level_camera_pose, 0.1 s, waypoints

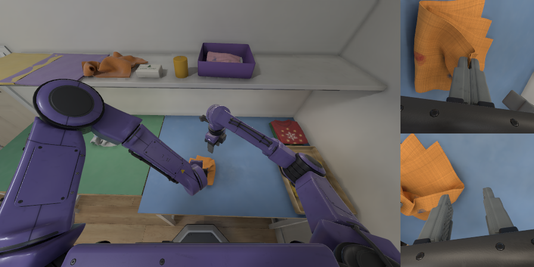R 67 552 376, 0 100 0, 62 0 78, 44. L -13 587 275, 5 83 56, 7 -56 82, 3. Base. Head 0 50. Camera 660, 0 77 64, 100 0 0
R517638344500600500562500578044 L497647319505583556507444582003 B500500500 E500500

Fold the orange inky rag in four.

R509642343500600500539500592044 L500646315506574567506433574006 B501500500 E501497
